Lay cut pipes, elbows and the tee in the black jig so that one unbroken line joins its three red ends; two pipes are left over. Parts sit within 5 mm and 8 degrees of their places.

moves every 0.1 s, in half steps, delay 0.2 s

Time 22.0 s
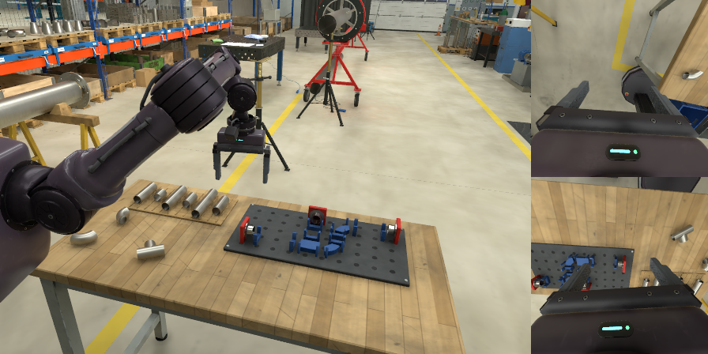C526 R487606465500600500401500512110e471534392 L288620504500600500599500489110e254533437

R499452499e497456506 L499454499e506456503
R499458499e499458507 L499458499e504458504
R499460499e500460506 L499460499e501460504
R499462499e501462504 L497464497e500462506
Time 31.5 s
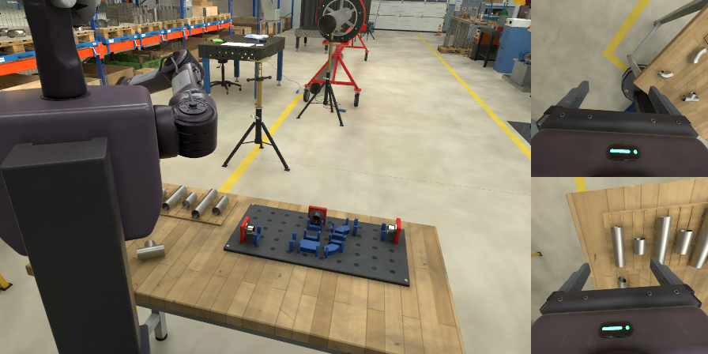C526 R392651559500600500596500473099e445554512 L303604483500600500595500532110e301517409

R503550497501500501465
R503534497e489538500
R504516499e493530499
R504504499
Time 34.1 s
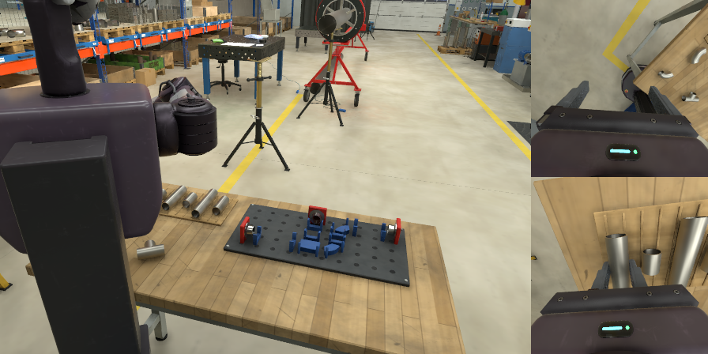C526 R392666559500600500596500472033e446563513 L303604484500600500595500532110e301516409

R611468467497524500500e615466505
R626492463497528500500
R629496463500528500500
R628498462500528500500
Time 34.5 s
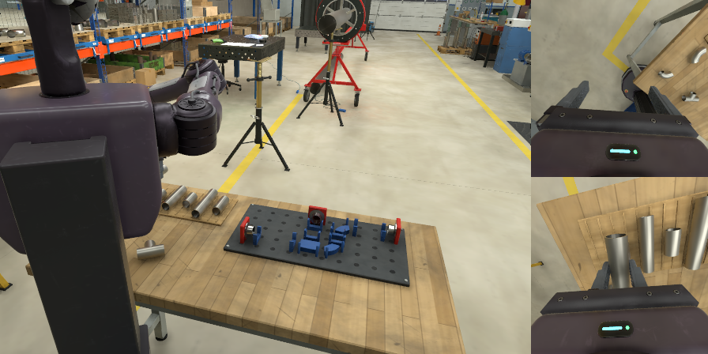C526 R410653554500600500591500459033e471554514 L303604483500600500595500532110e301516409

R625498462499530501500
R625498462499530499500
R623498463499528499500
R623498463500528500500e592506440
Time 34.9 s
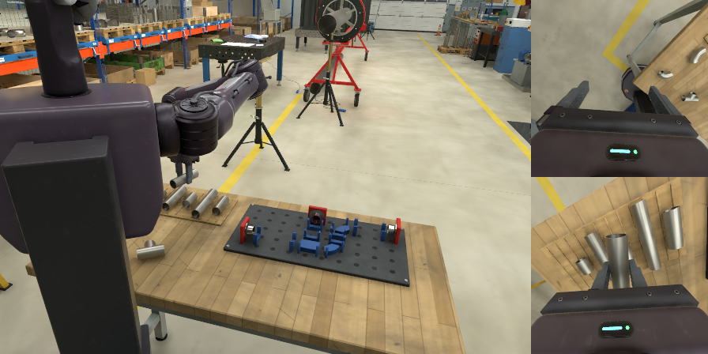C526 R438653546500600500580501440033e498555506 L303604483500600500595500532110e301516409

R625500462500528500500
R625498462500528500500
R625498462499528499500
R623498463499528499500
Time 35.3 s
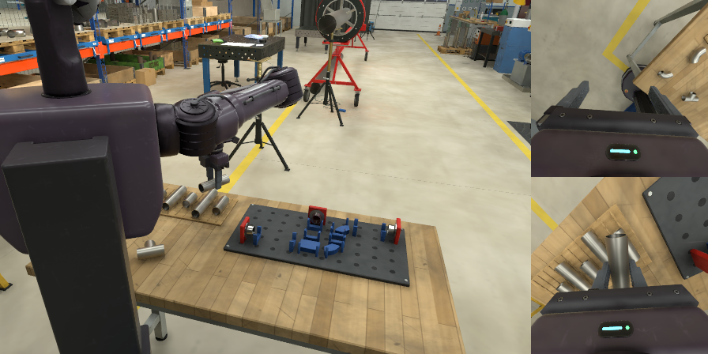C526 R466653538500600500565501424033e520558489 L303604483500600500595500532110e301516409

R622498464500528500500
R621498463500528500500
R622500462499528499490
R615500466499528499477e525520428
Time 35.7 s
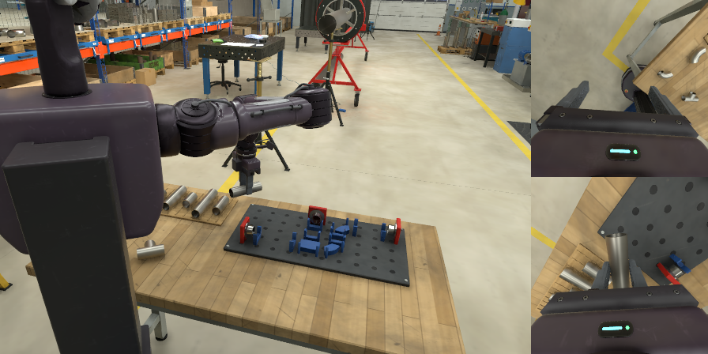C526 R493653531499600500547501412023e533567468 L303604483500600500595500532110e301516409

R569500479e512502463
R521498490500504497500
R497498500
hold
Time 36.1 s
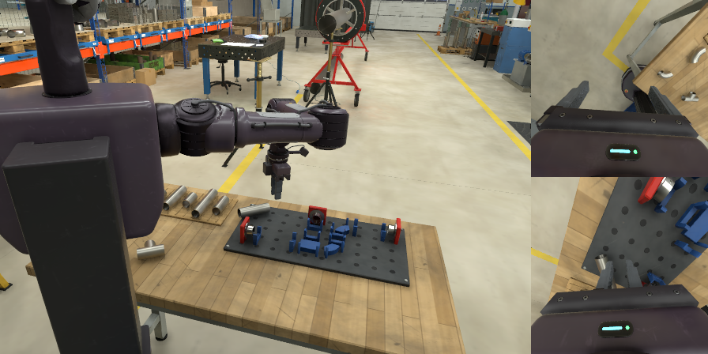C526 R512654525499600500533500406021e536569458 L304604483500600500595500532110e301516410

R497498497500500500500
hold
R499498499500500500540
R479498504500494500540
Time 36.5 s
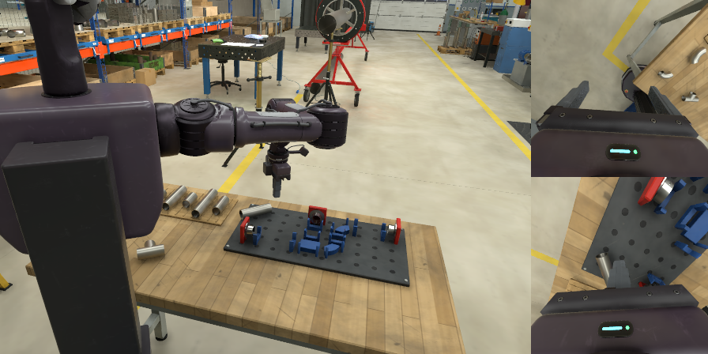C526 R512654525500600500533500406000e536569458 L303604484500600500595500532110e301516409

R449500511500488500540
R429514516500486500540
R421532519500484500537
R442540512500488500500
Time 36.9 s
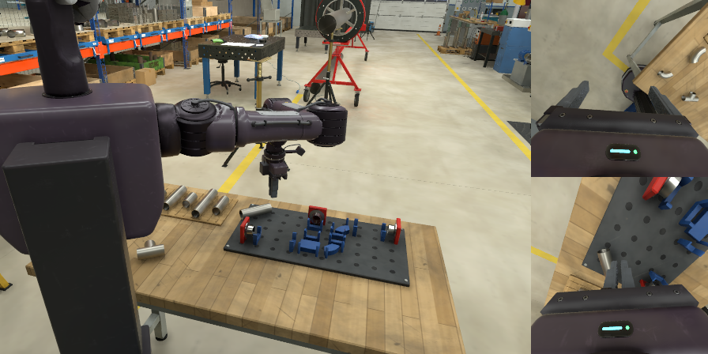C526 R505654527500600500538500408020e535568465 L304604483500600500595500532110e301516410

R475540503501494499500
R496526499503498500500
hold
hold
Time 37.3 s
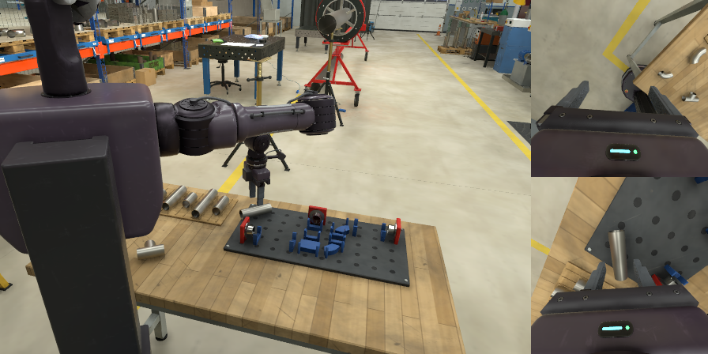C526 R495663530501600499545499411050e532567472 L303604484500600500595500532110e301516409

R499498499
hold
hold
hold
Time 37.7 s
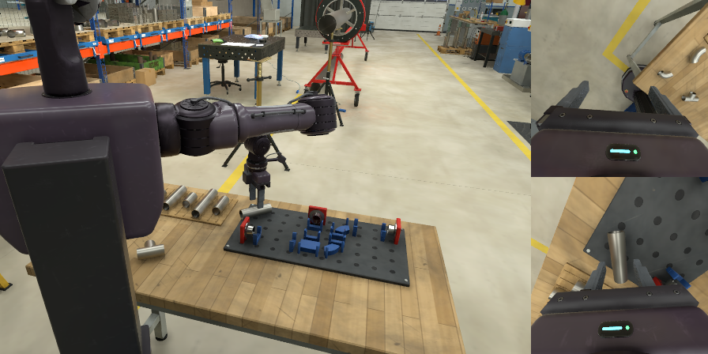C526 R495663530500600500545500411050e532567472 L303604483500600500595500532110e301516409

R497498497
R496498499
hold
hold
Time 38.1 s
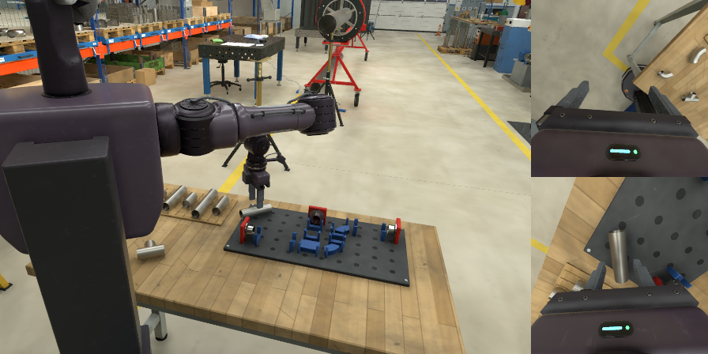C526 R495664530500600500545500411050e532567472 L304604483500600500595500532110e301516409

hold
R500524497
R501548496
R501548496
R501534499500500500473
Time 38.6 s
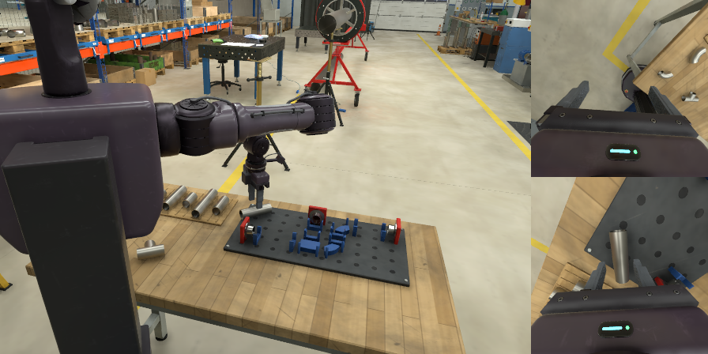C526 R495667530500600500545500411050e531567474 L303604483500600500595500532110e301516409

R499518499
R499506499
hold
R500498497
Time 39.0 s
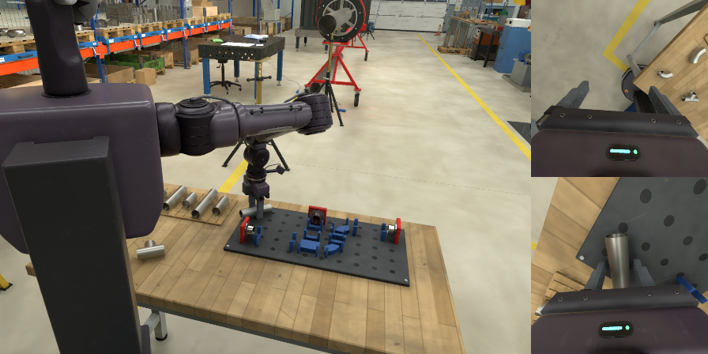C526 R495674530500600499545499411041e529567476 L303604484500600500595500532110e301516409

hold
hold
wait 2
R499472499
R500442497
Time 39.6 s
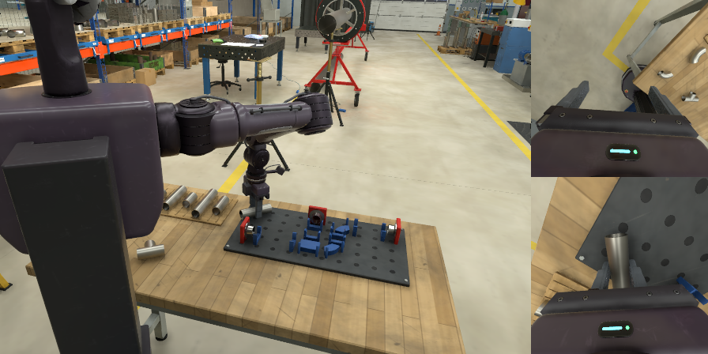C526 R495674530500600500545500411033e530567476 L303604483500600500595500532110e301516409

R511414494500502500500
R528402489500506500500
R562428478500514500500
R595466468500522500500
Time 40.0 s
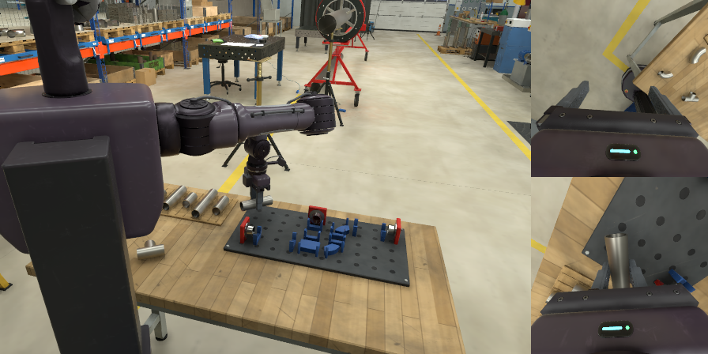C526 R497661530500600500544500410033e533567468 L303604484500600500595500532110e301516409

R613490464499528501500
R619496464497528500500
R618498466499526499500e510484453
R615498466501526499500e506464463 Le501496504
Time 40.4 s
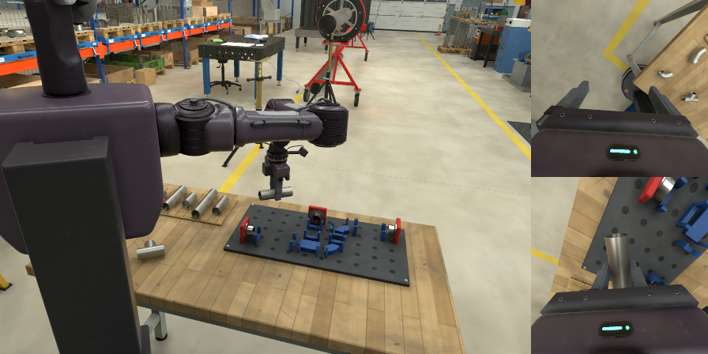C526 R518654523499600500528500404033e538569453 L304604483500600500595500532110e301516409

R613498464501528499500e503458472 Le503498503
R615496463501528499500e499458484
R616494464500526497500e499470493
R615496466500526497500e499488504
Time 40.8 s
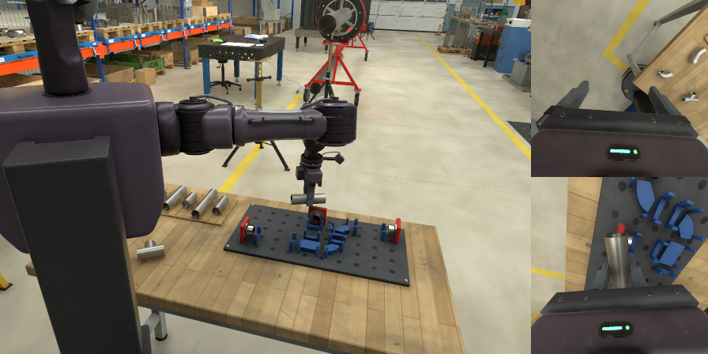C526 R544654516499600500507500400033e538560446 L304604483500600500595500532110e301515410

R616498467500528500500
R615498466500526500500
R604502466501524499500
R588508470500520497500
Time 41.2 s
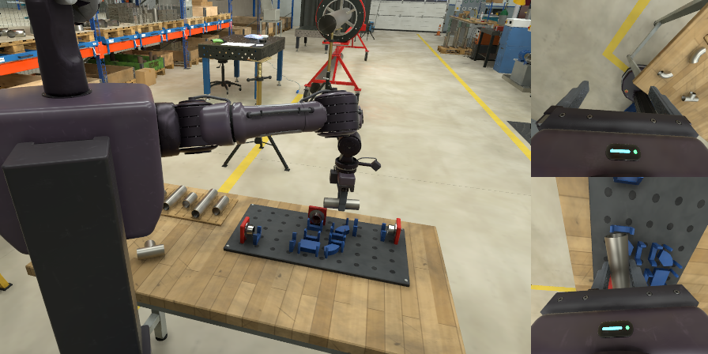C526 R570654509499600499487499401033e538559449 L304604483500600500595500532110e301515410

R557520481500514497500
R524528490
R504518496
R499504499500500500500
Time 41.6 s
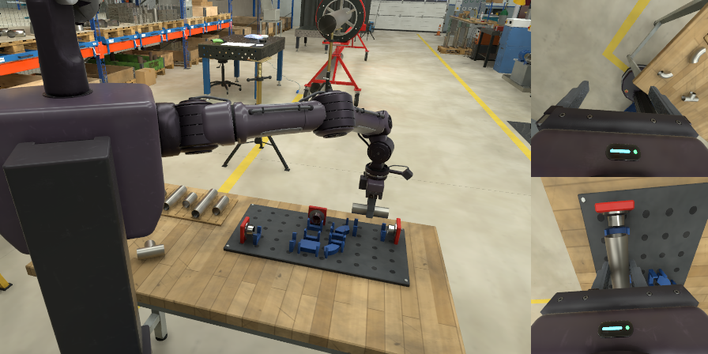C526 R586658504500600500474500403033e537561455 L304604483500600500595500532110e301515410

R497496497
hold
hold
hold
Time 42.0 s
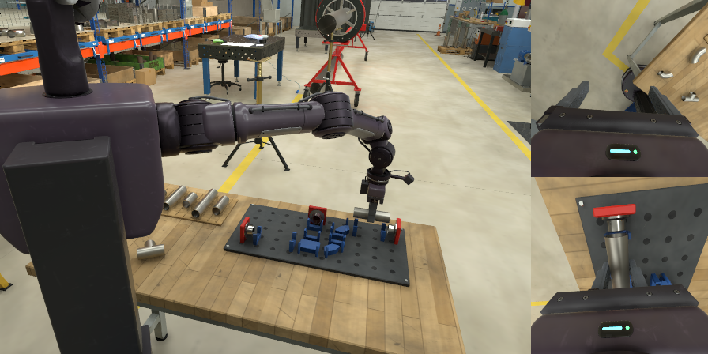C526 R587659504500600500474500403033e537562455 L303604483500600500595500532110e301515410

R497508497
R497520497
R499530499
R500534497
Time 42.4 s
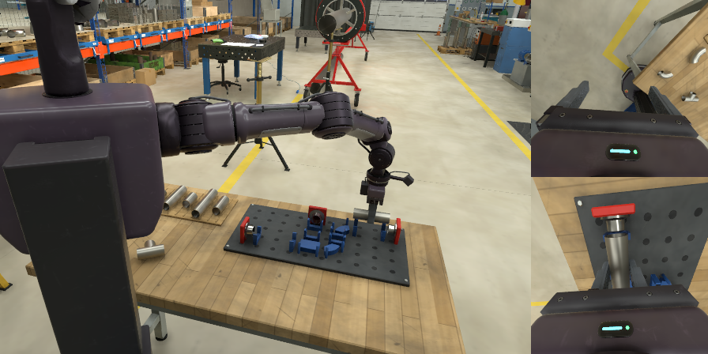C526 R587662504500600500474499403033e537562456 L304604483500600500595500532110e301515410

R501532496
R501526496501500499513
R501514496
R500504497
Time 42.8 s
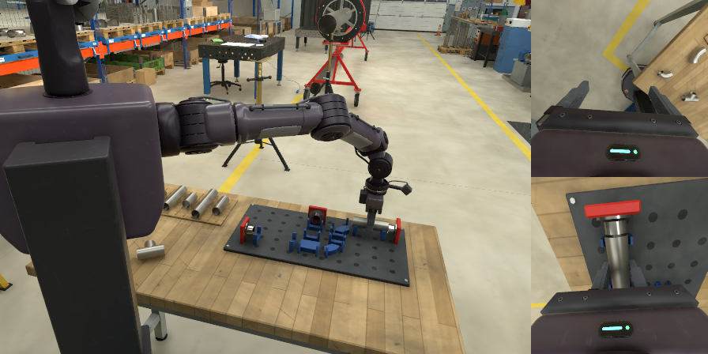C526 R587670504500600500474500403033e536564459 L304604484500600500595500532110e301515410

R499498499500500500500
hold
hold
hold
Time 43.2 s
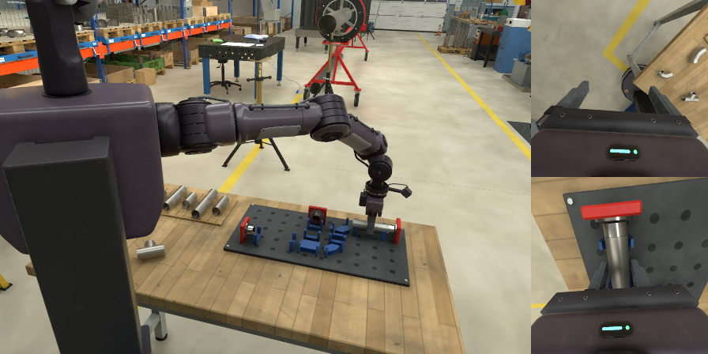C526 R587670504500600500474500404046e536565460 L303604483500600500595500532110e301515410

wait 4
R499498496
hold
hold
hold
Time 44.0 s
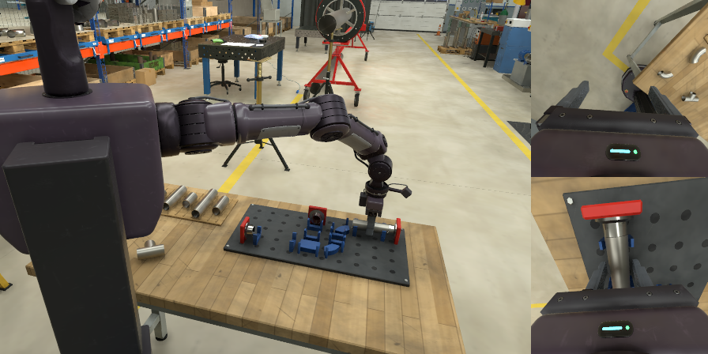C526 R587670504500600500474500403046e536565460 L304604483500600500595500532110e301515410

R497468497
R493440499
R470424504500492500500
R440424514500478500504
R411448523500466500500e505484459
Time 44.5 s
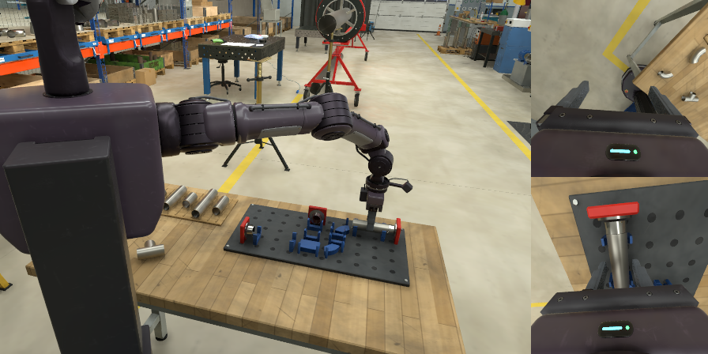C526 R586662504500600500475500403046e537561454 L304604484500600500595500532110e301515410

R387480530500460500500e503496472
R377496534499458501500e502498484
R378500533499456501500
R379500531499456501500
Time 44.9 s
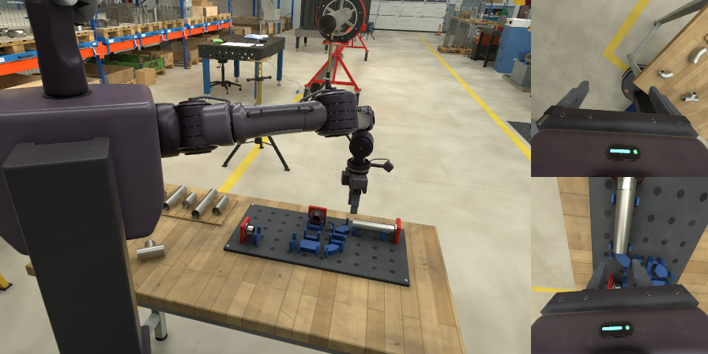C526 R565653510501600500501500400048e538558446 L303604483500600500595500532110e301515410

R377500531501456501500
R377498531501456501500
R377498531500456500500
R379498531500456500500
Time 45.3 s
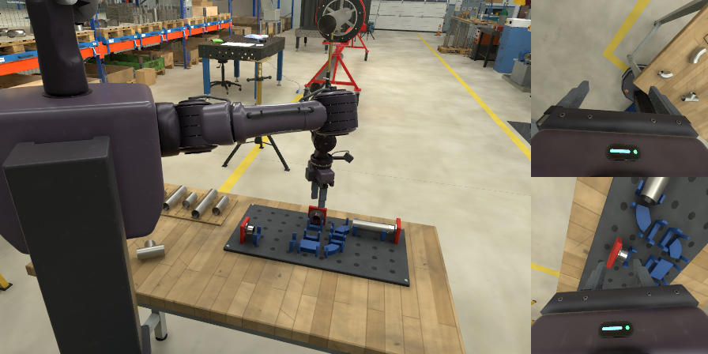C526 R539654518501600500534500406050e538559450 L304604484500600500595500532110e301515410

R378500533500456503500
R378498533500458503500
R379498531500458500500
R379498531500456500500
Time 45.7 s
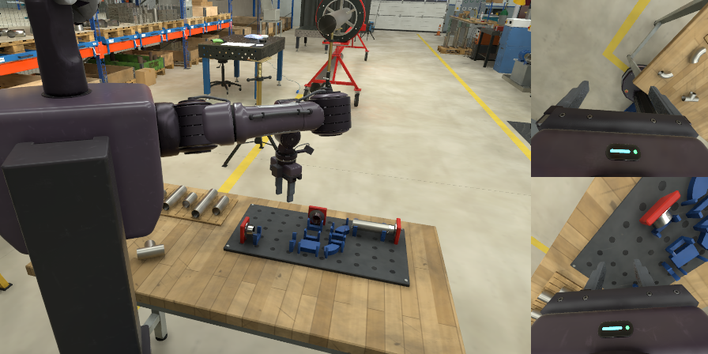C526 R512654525500600500563500423050e536563462 L303604484500600500595500532110e301515410

R378498533500456500500
R378498533500456500500e451530590
R381502530500458500500e443518590
R395518527501464501500e441504580
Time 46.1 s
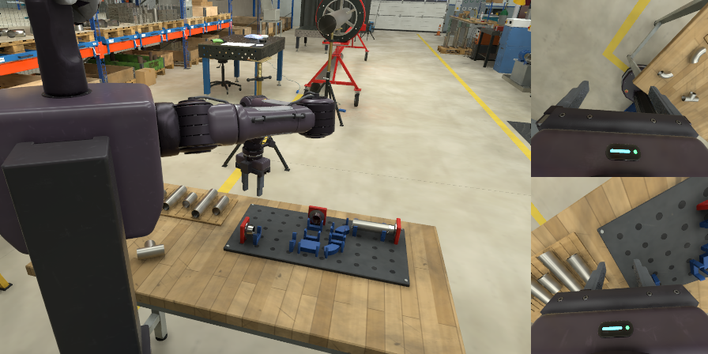C526 R485654533500600500585500448050e527570479 L303604483500600500595500532110e301515409

R418538519501470501500e446502565
R452544511501482501500e461508541
R483540503500494500500e479508521
R499522499e491504508
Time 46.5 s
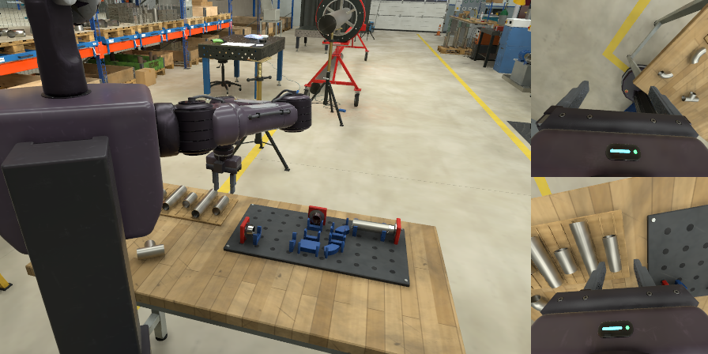C526 R464659539500600500596500471050e517572493 L303604484500600500595500532110e301515409

Re497502503
R500498497
R500500497
hold
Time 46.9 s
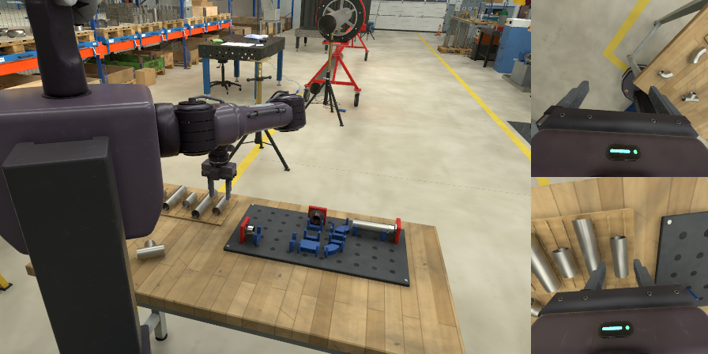C526 R463664539500600500596500472050e516572494 L303604483500600500595500532110e301516409

hold
hold
R503500497
hold
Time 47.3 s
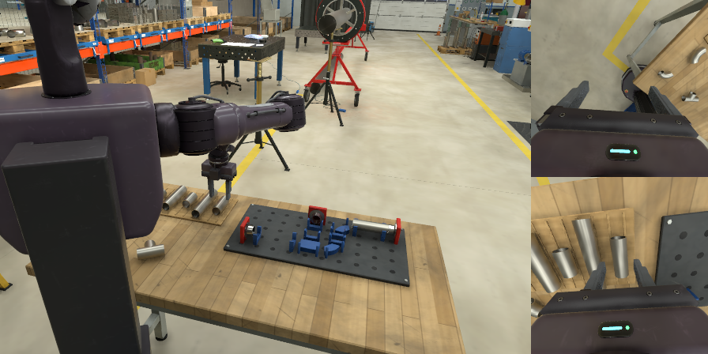C526 R463664539500600500596500472050e516572494 L303604483500600500595500532110e301516409

hold
hold
R500522500500498500500
R500546500
R500548497
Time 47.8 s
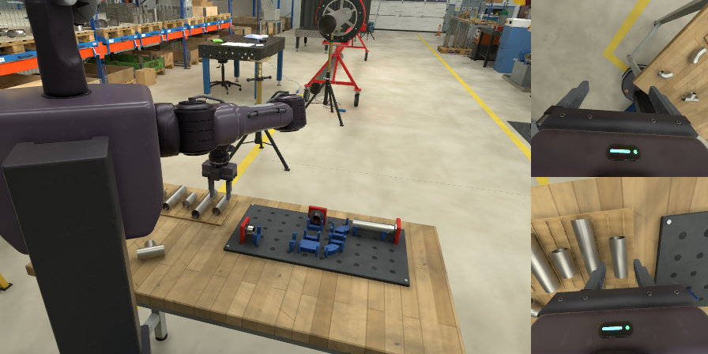C526 R464664539500600500596500472050e516572493 L303604483500600500595500532110e301516409

R501536499503500500473
R500520497
hold
R500500497
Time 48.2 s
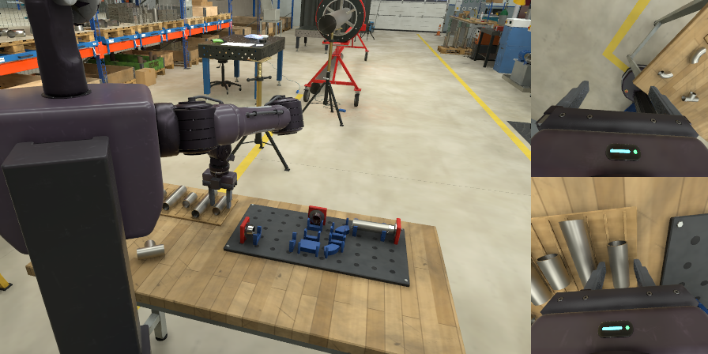C526 R464674539500600500596500473050e514576495 L303604484500600500595500532110e301516409

hold
hold
hold
hold
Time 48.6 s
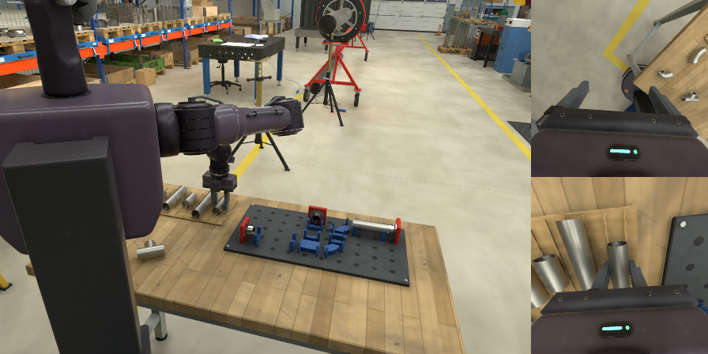C526 R464675539500600500596500473033e514576495 L303604483500600500595500532110e301516409

hold
R501472499
R503440497
R511410492
R530398482e529462475
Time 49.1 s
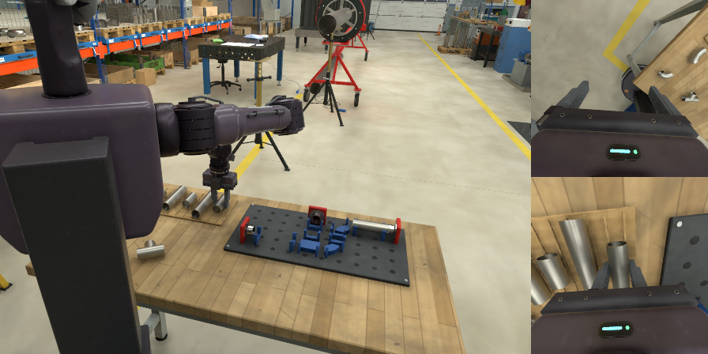C526 R464669539500600501596500473033e516574493 L303604484500600500595500532110e301516409

R567428465e547466448
R598468449e560480424
R614492442
R615496443
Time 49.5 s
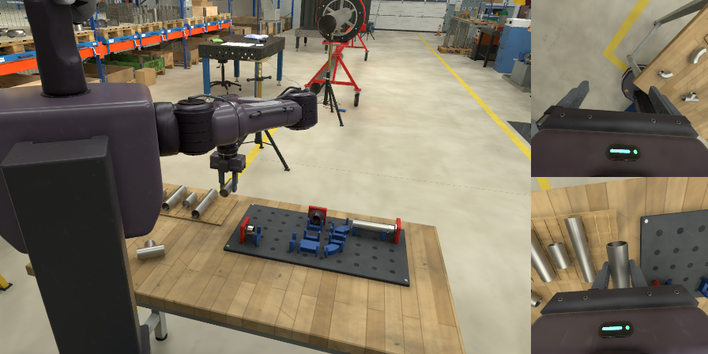C526 R477654532501600501596500473033e527567481 L303604483500600500595500532110e301515409

R614498442
R612498443
R611498442
R612498440e514470417 Le500500506
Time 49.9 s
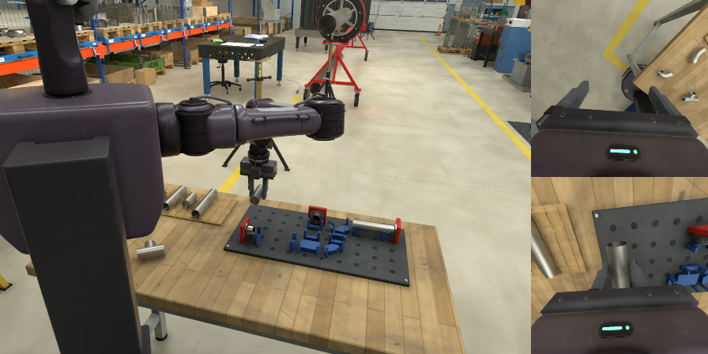C526 R503654520500600500596500473033e537566458 L304604483500600500595500532110e301515409

R614498442e505454425
R612498443e499454436
R604502449e498472446
R590508454
